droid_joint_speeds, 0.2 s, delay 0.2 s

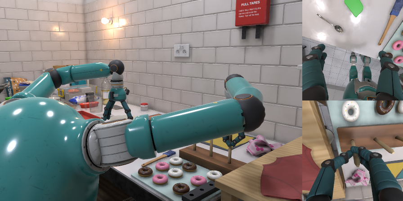R joints 116 83 -74 83 99 -87 -46, 605 -358 893, 14 5 -99, 27 96 9, 0, tips 0 -7 145, 12 3 145, -12 9 147. L joints 131 64 -76 100 -72 97 -24, 509 134 940, 0 0 -100, 0 -100 0, 126, tips 0 75 145, 12 -74 147, -12 -74 147. Torso joints 327. Base. Camera -360 -654 1246, 81 56 -19, 57 -82 -2

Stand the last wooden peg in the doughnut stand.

[-0.05, 0.00, 0.00, 0.02, -0.01, 0.05, 0.01, 1.00, 0.000, 0.000, 0.000, 0.000, 0.000, 0.000, 0.000, 0.000, 0.000, 0.00, 0.00, 0.00, 0.00, 0.00, 0.00, 0.00, 0.00, 0.000, 0.000, 0.000, 0.000, 0.000, 0.000, 0.000, 0.000, 0.000, 0.000, 0.000, 0.000, 0.00]
